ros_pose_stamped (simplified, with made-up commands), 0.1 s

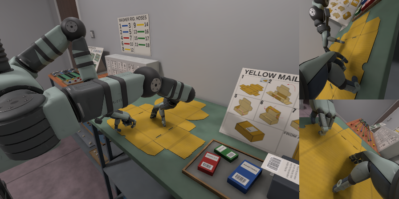R 564 -38 868, -17 4 -98, 8 100 2, 81, tips 13 -10 103, 18 89 104, 3 90 105, -11 90 102. L 410 18 862, 9 -5 -99, -88 46 -10, 30, tips 13 -10 91, 13 -69 91, 5 -37 62, -9 -34 55. Base. Camera 79 -575 1317, 58 70 -41, 75 -66 -6
right_pose: {position: {x: 0.5642, y: -0.0382, z: 0.8683}, orientation: {x: -0.040, y: -0.995, z: -0.016, w: 0.086}}
right_gripper: {position: 0.0806}
right_thumb: {thumb_x: 0.0125, thumb_y: -0.0104, thumb_z: 0.1033}
right_index: {index_x: 0.0177, index_y: 0.0890, index_z: 0.1043}
right_middle: {middle_x: 0.0033, middle_y: 0.0896, middle_z: 0.1053}
right_ring: {ring_x: -0.0105, ring_y: 0.0899, ring_z: 0.1022}
left_pose: {position: {x: 0.4105, y: 0.0178, z: 0.8621}, orientation: {x: -0.516, y: 0.855, z: -0.046, w: 0.024}}
left_gripper: {position: 0.0302}
left_thumb: {thumb_x: 0.0131, thumb_y: -0.0098, thumb_z: 0.0907}
left_index: {index_x: 0.0133, index_y: -0.0686, index_z: 0.0913}
left_middle: {middle_x: 0.0051, middle_y: -0.0365, middle_z: 0.0625}
left_ring: {ring_x: -0.0086, ring_y: -0.0339, ring_z: 0.0554}
base: {forward: 0.0000, left: 0.0000, turn_left: 0.000}

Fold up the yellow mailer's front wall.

right_pose: {position: {x: 0.5635, y: -0.0380, z: 0.8623}, orientation: {x: -0.040, y: -0.995, z: -0.015, w: 0.086}}
left_pose: {position: {x: 0.4105, y: 0.0179, z: 0.8620}, orientation: {x: -0.516, y: 0.855, z: -0.046, w: 0.024}}
left_gripper: {position: 0.0299}
left_thumb: {thumb_x: 0.0129, thumb_y: -0.0096, thumb_z: 0.0903}
left_index: {index_x: 0.0133, index_y: -0.0687, index_z: 0.0912}
left_middle: {middle_x: 0.0051, middle_y: -0.0370, middle_z: 0.0622}
left_ring: {ring_x: -0.0086, ring_y: -0.0344, ring_z: 0.0551}
base: {forward: -0.0001, left: 0.0000, turn_left: 0.000}
